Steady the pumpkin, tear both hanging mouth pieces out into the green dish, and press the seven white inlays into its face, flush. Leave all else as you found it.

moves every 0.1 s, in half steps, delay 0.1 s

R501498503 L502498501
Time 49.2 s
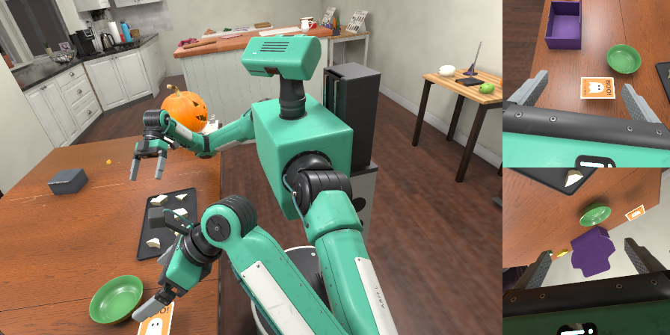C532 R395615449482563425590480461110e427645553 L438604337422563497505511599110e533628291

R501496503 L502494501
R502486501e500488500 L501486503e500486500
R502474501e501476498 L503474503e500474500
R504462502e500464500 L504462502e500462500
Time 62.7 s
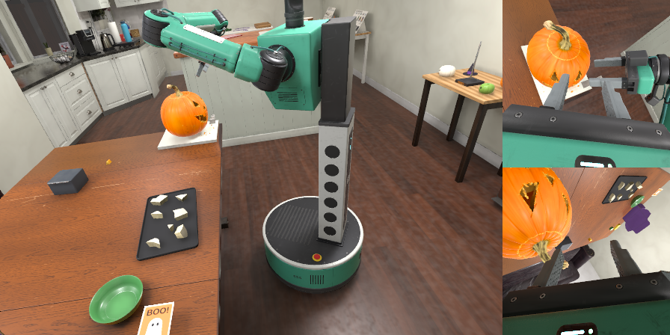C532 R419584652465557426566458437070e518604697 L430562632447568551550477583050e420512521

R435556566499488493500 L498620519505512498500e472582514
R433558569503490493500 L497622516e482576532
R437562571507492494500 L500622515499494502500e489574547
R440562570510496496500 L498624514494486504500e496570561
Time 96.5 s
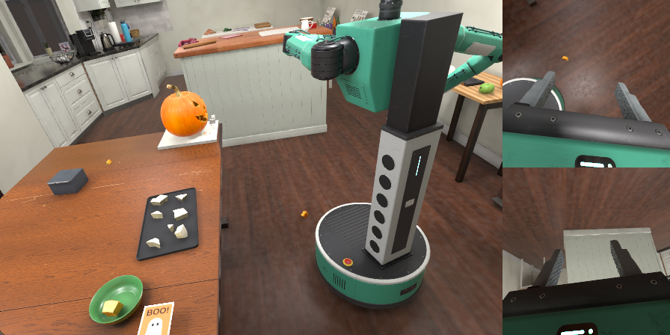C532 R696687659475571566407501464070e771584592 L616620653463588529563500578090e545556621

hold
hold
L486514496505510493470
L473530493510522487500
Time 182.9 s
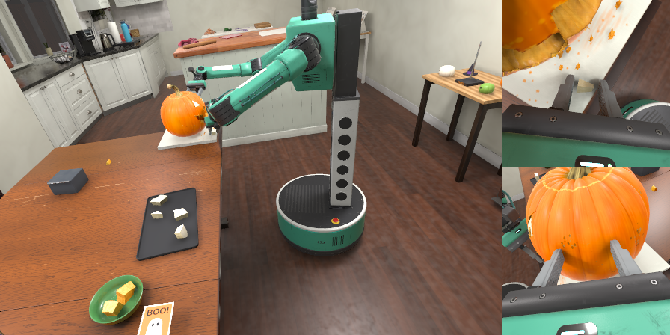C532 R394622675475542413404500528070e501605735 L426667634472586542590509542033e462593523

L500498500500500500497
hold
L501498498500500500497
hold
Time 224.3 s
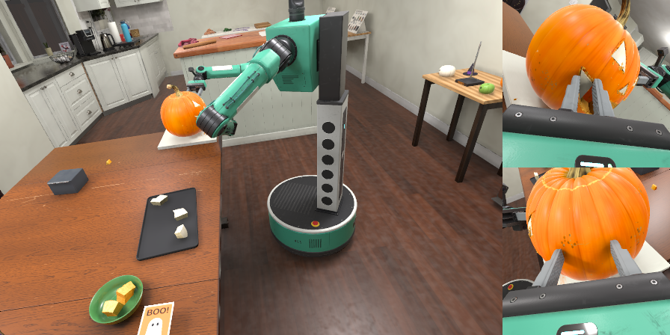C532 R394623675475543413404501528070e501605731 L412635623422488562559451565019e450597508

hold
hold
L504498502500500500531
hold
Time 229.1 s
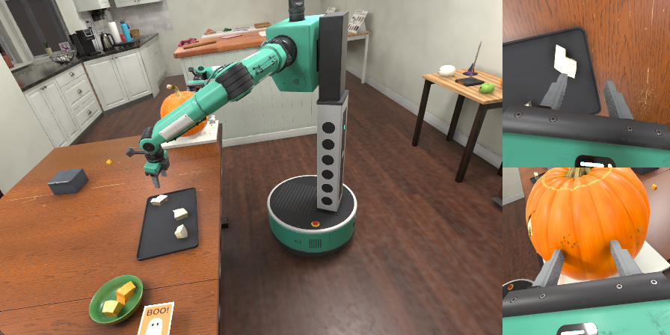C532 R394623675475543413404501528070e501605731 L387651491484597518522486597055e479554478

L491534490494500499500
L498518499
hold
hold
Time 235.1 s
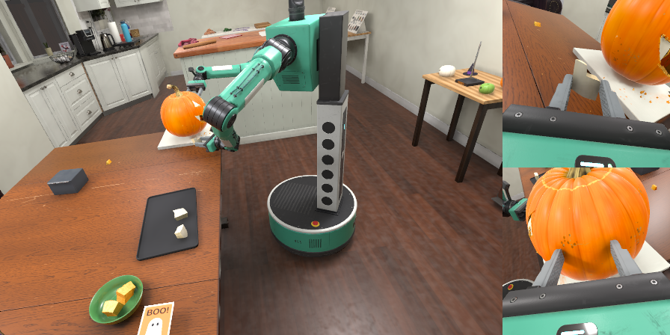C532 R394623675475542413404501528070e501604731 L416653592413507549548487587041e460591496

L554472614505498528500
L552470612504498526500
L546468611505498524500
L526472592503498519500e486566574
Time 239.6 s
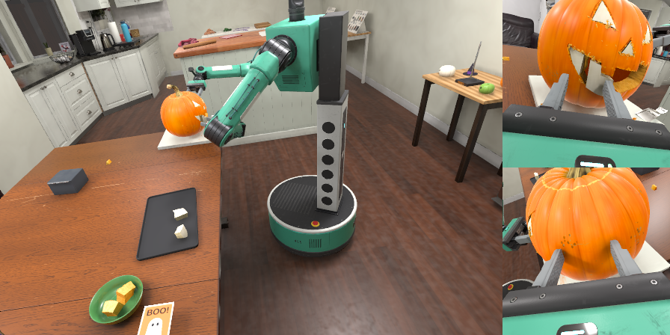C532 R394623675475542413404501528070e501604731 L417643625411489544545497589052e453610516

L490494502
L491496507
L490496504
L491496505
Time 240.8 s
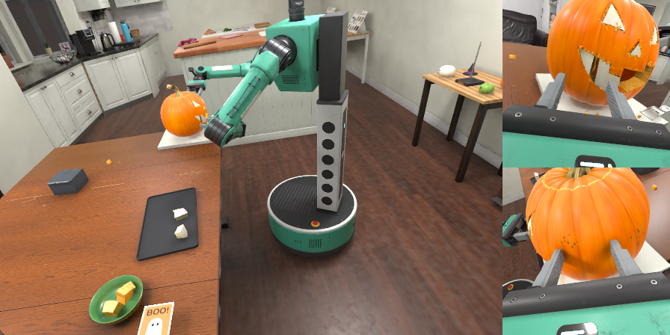C532 R394623675475542413404501528070e501604731 L419643619411490544544497590062e455609512

L510508380499496493500e529430427
L503508375499496491500e532422429
L503508375499494491500e532420435
L504508373498494490500e532418444
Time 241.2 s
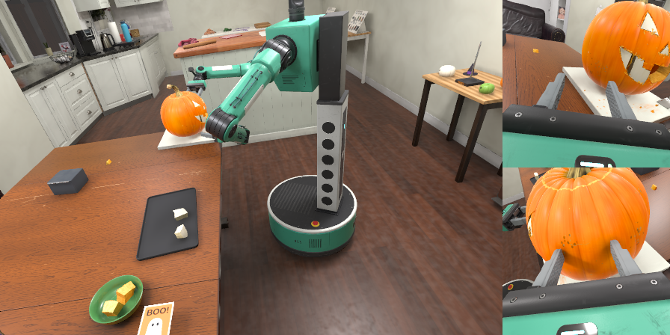C532 R394623675475543413404501528070e501604731 L422646591409497541541495591062e463589493

L504508373498494488500
L506506374499492487500
L506506374497492486500
L507506372496492485500
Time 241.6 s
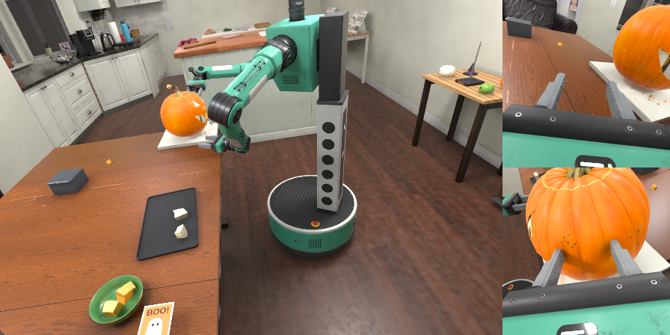C532 R394623675475543413404501528070e501604731 L422647568407505538537492593062e469576485

L506508374496492485500
L508508375496492485500
L508506375496490485500
L508506375496490483500
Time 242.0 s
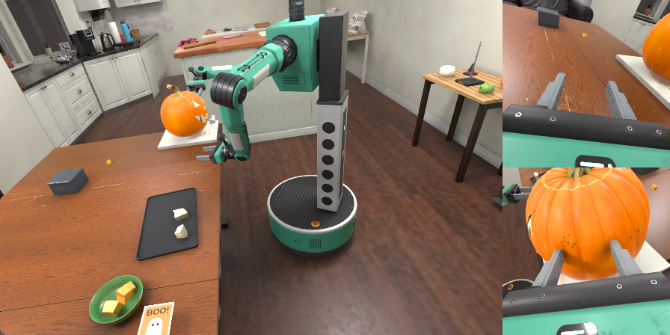C532 R394623675475543413404501528070e501604731 L423650537407518531530491595062e476554479

L508504373496490483500
L509506371495490481500e523444497
L509506371493490480500e522450499
L509504371493488480500e520452500
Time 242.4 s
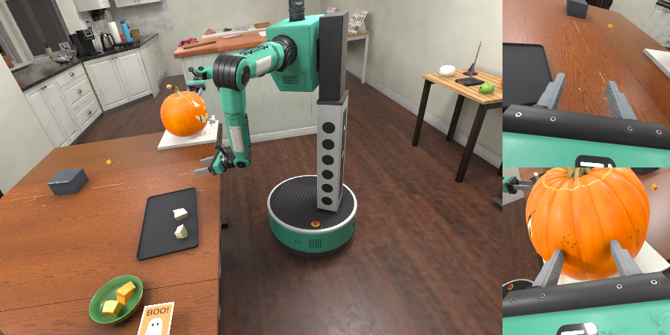C532 R394623675475542413404501528070e501605731 L424651510408531524523491597062e481542478

L513504373493488480500
L512504375494488478500
L513504373493488475500
L513504373491486476500
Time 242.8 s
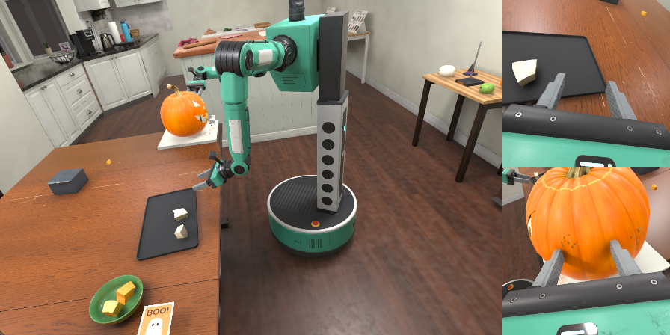C532 R394623675475543413404501528070e501604731 L426653483413546515513492599062e483534479

L513504373491486476500
L515502374491486475500
L515502374492486473500
L512506379491486475500
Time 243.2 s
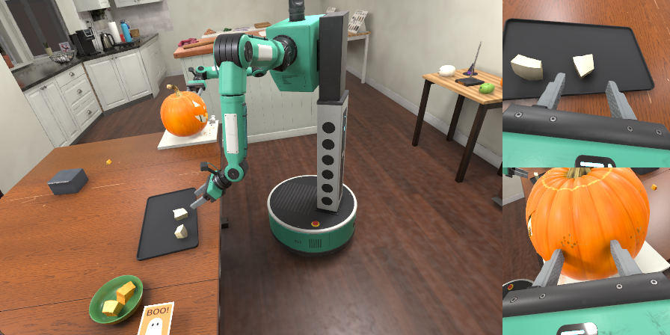C532 R394623675475543413404501528070e501604731 L429654456422562504503497600062e482531480

L506512394492486477500
L493520434496490485500
L482524471
L485518494
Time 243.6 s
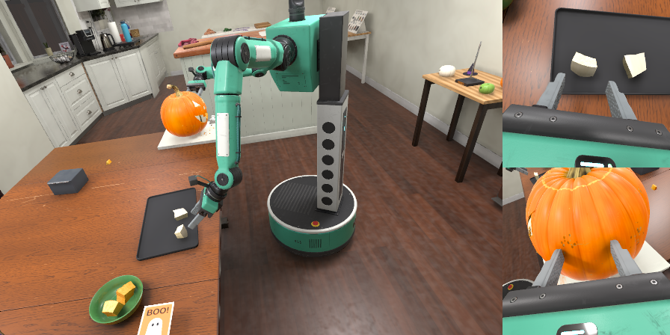C532 R394623675475543413404501528070e501604731 L428658437431573496495501600062e479536480

L496506500498500499500
hold
hold
hold
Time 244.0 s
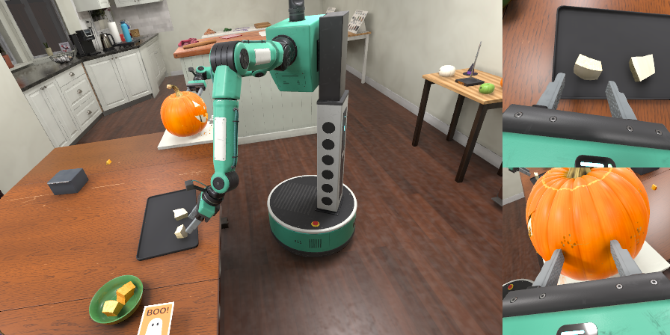C532 R394623675475542413404501528070e501604731 L427659436432573495495502600062e479536480

hold
L501498503
L499498502
hold
L502498501
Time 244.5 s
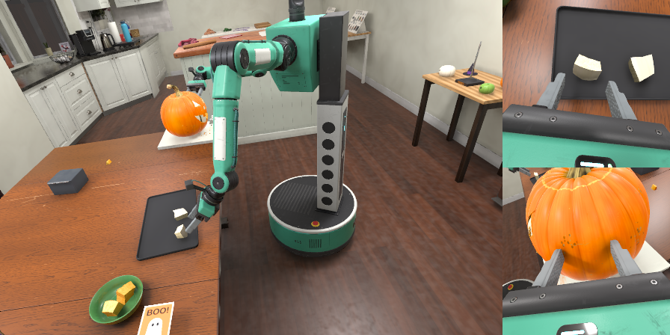C532 R394623675475542413404501528070e501604731 L426659437432573495495502600062e479536480

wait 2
L487516499
L472534499
L468540497
L475528498
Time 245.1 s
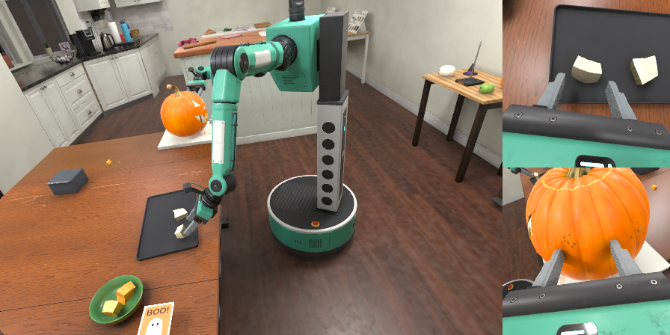C532 R394623675475542413404501528070e501604731 L422664437432573495495502600062e478543479

L487512499
hold
L503498499
hold
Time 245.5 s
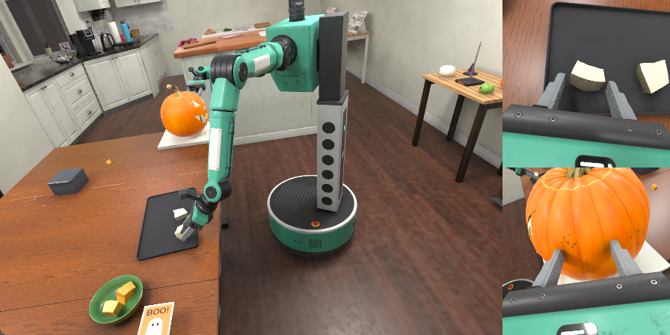C532 R394623675475543413404501528070e501604731 L420667436432573495496502600062e477545479

L502498501500500500483
hold
hold
hold
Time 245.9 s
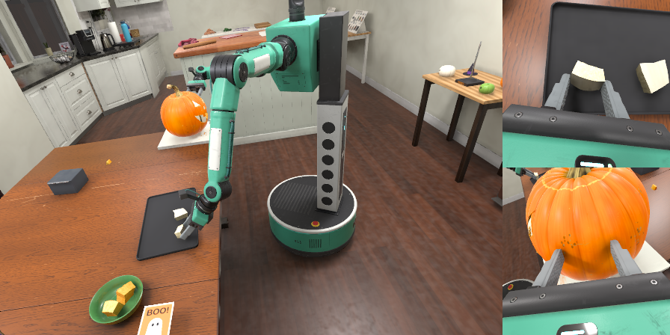C532 R394623675475543413404501528070e501604731 L420667436432573495496502600047e477545479

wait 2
L504472502
L500446504
L483430525495496502500
L462432553492494503500
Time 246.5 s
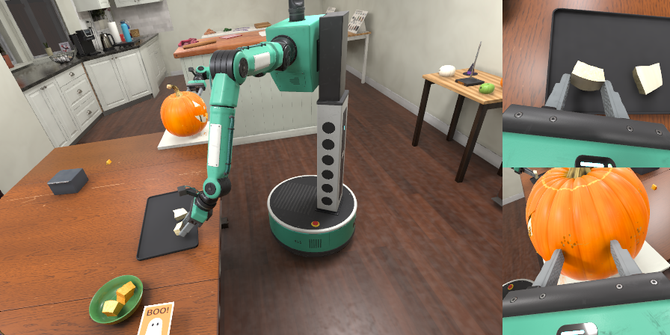C532 R394623675475543413404501528070e501604731 L419661437432573494495503600047e479536480

L449448574491492505500
L444466585491490507500
L447480593491490507500
L446480601491492507500
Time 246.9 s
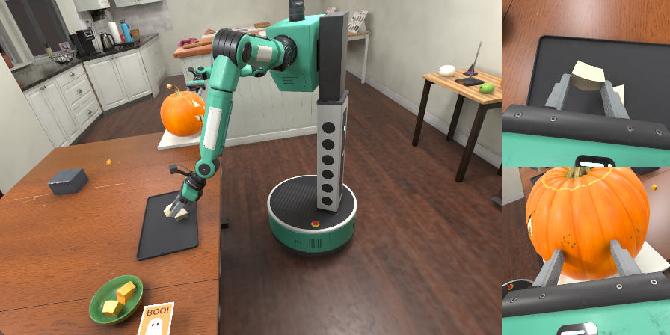C532 R394623675475542413404501528070e501604731 L410652450430570486489509599047e482529481

L452482608491492507500
L458482615492492508500
L466482620492494508500
L473482625495496507500
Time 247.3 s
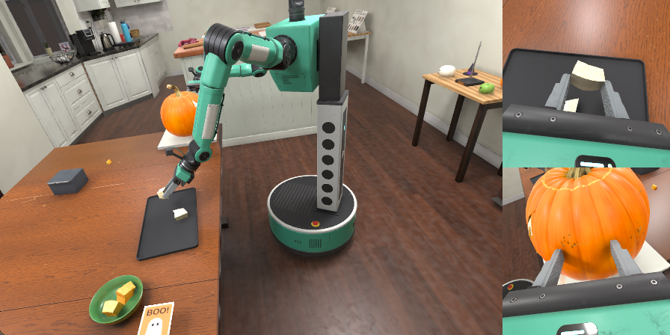C532 R394623675475542413404501528070e501604731 L399648473427565476482515597047e475526485

L480484628497496507500
L486486629497498507500
L493488629499498506500
L498488632499500506500
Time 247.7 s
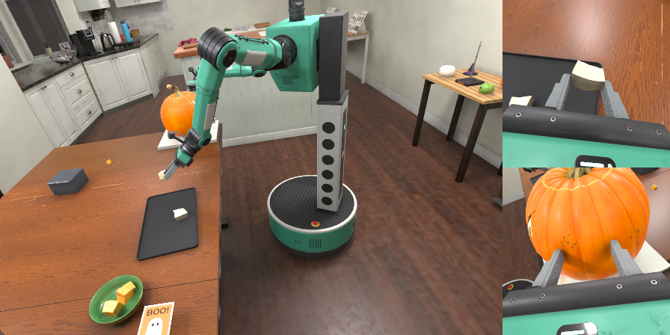C532 R394623675475542413404501528070e501604731 L394645500425560472478518596047e471530486

L506490629502502505500
L513492632504504506500
L519494630504504506500
L523494629505504504500
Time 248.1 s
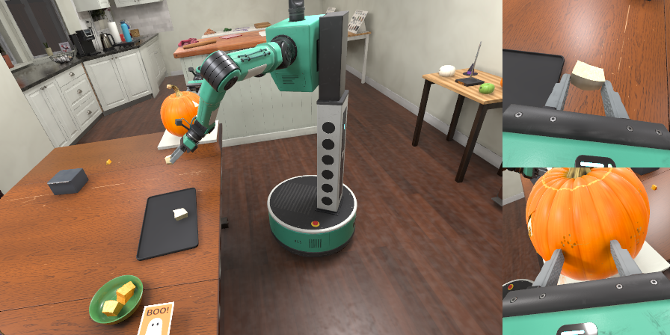C532 R394623675475542413404501528070e501604731 L395643528423558473478516596047e470548482

L527496631507506505500e509666515
L531496631507508505500e504662532
L536496630507508505500
L540498630509508504500
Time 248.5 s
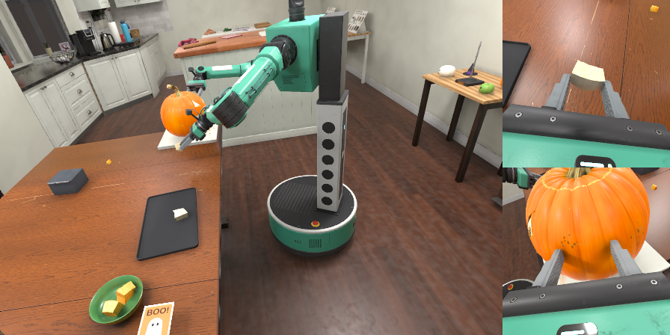C532 R394623675475543413404501528070e501604731 L400642555420556478481512598047e472581484

L543500629509510504500
L544500627509510504500
L548502627509510504500
L551502626509512504500
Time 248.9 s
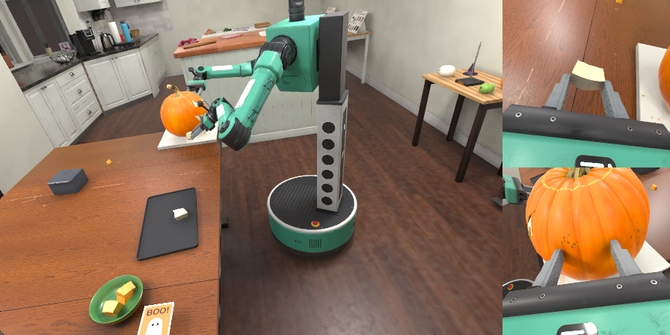C532 R394623675475542413404501528070e501604731 L409642583418556487487505599047e471610499

L554502623509512504500
L556502624510512502500
L557502622510512502500
L560504624510514502500
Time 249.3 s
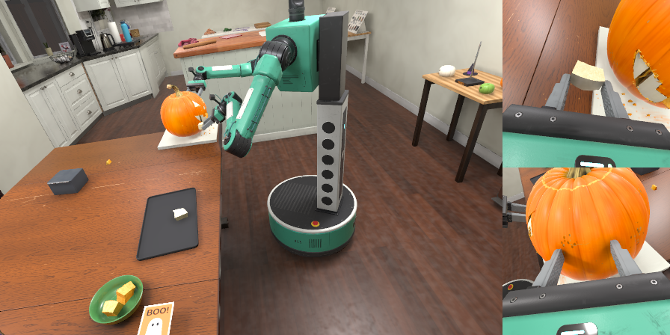C532 R394623675475542413404501528070e501605731 L420643610416555497495498600047e470629520

L560504619510514502500
L552502613510514502500
L532498592508512501500
L498494556504508500500
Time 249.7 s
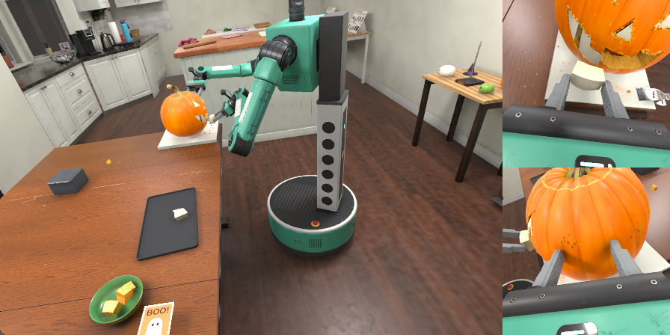C532 R394623675475542413404501528070e501605731 L432644635416553509505491599047e472641541

L479494524
L484496506
L498498499502500501500
hold
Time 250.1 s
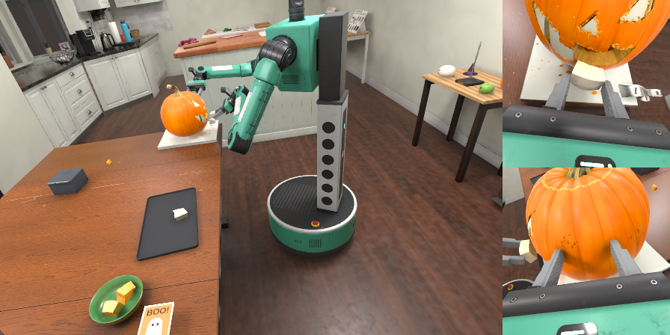C532 R394623675475542413404501528070e501605731 L430643643416553513508489599047e470641548

L501498498
hold
hold
L502498496
hold
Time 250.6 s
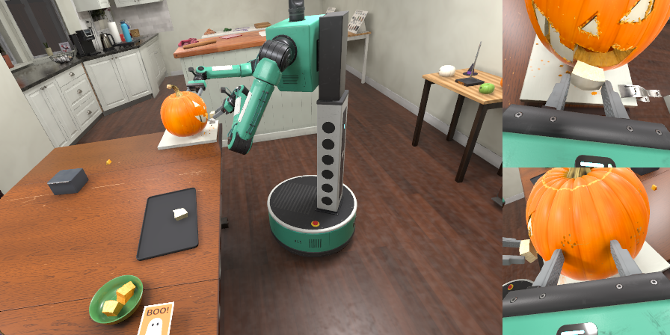C532 R394623675475542413404501528070e501605731 L430643643416553513508488599047e470641547

hold
hold
L489496500
L478494500498500499500
L477494499
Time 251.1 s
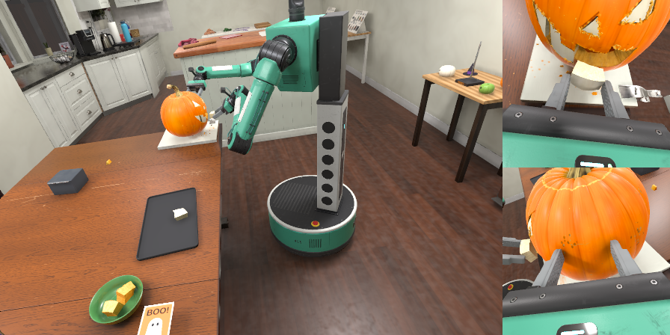C532 R394623675475542413404501528070e501605731 L428643643416553513508489599047e469641547

L480494500
L485494500
L489496500
hold
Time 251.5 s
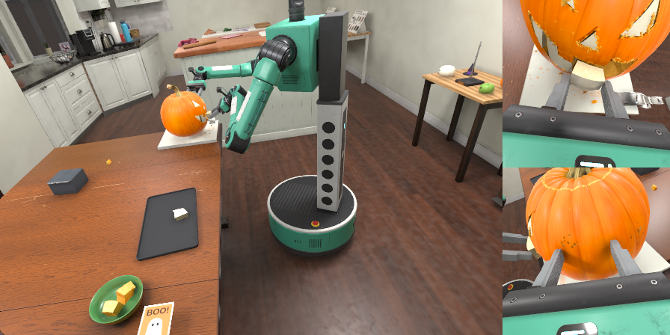C532 R394623675475542413404501528070e501605731 L425642643416553513508489599047e467640547

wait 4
L503498499
hold
hold
L496498500
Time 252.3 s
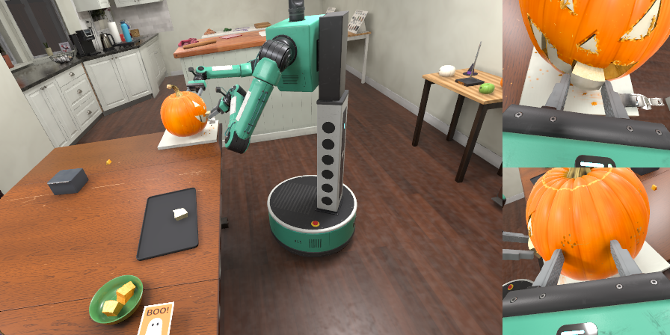C532 R394623675475542413404501528070e501605731 L424642643416553513508489599047e467640547

L489498500
L485498500
L487500501
L491498501
